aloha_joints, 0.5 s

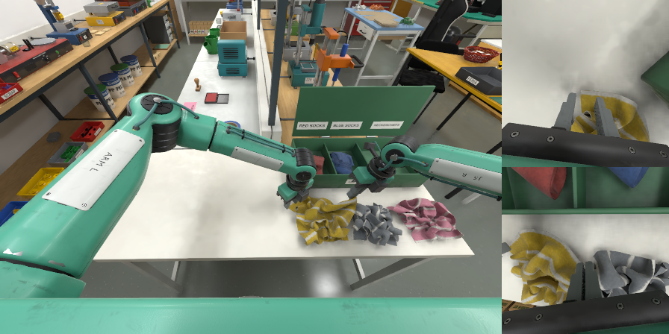R joints 84 71 -102 113 -90 66 30, 494 -348 77, 0 21 -98, 18 -96 -21, 2. L joints 89 -4 -113 86 89 -66 -55, 489 -145 31, 2 -2 -100, 55 -84 2, 28. Torso joints 693. Base. Head 0 49. Camera 134 -3 631, 66 0 -75, 0 -100 0
[1.552, -0.078, -1.979, 1.508, 1.552, -1.146, -0.961, 0.26, 1.465, 1.236, -1.776, 1.974, -1.565, 1.160, 0.529, 0.02, 0.693, 0.000, 0.000, 0.000, -0.001, 0.849]

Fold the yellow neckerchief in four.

[1.532, -0.082, -1.989, 1.494, 1.537, -1.137, -0.965, 0.26, 1.466, 1.237, -1.776, 1.974, -1.565, 1.161, 0.529, 0.04, 0.693, 0.000, 0.000, 0.000, -0.001, 0.848]
